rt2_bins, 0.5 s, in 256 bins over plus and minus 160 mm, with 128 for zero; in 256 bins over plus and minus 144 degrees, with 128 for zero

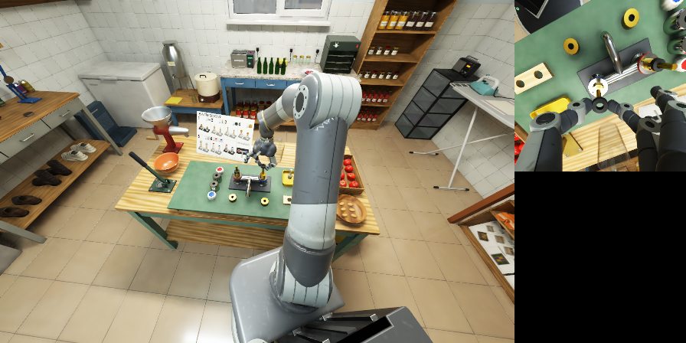R 600 -107 223, 4 3 -100, 80 60 5, 23, tips 0 -25 175, 30 94 176, 0 21 178, -30 95 177. Base. Head -19 49. Camera 14 131 896, 62 -21 -75, -33 -94 0

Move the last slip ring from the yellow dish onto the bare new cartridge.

0 127 128 98 128 128 128 241 128 128 128 128 128 128 128 128 128 128 128 128 128 128 128 128 128
